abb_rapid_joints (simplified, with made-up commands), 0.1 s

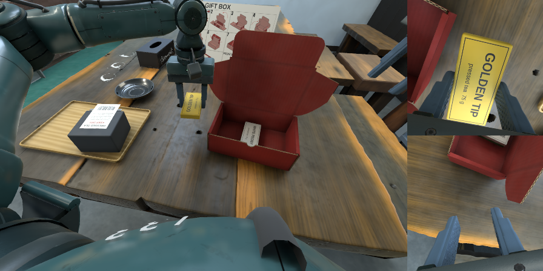R joints 104 44 -75 81 -72 105 -80, 501 -216 250, 1 27 -96, 83 54 16, 40. L joints 104 40 -97 96 102 -93 68, 476 181 123, -2 1 -100, -23 97 1, 51. Torso joints 244. Base. Head 18 47. Camera 105 25 412, 65 21 -73, 31 -95 0
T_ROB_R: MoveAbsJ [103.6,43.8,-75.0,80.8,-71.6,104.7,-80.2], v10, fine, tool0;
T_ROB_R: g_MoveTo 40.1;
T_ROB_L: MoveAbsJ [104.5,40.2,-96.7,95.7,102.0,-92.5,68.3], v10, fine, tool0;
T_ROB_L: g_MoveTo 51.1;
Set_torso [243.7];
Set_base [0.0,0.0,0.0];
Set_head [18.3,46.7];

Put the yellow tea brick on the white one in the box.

T_ROB_R: MoveAbsJ [103.5,43.9,-75.0,80.9,-71.6,104.6,-80.2], v10, fine, tool0;
T_ROB_L: MoveAbsJ [103.5,30.3,-96.1,91.3,101.8,-91.2,67.6], v400, fine, tool0;
T_ROB_L: g_MoveTo 40.2;
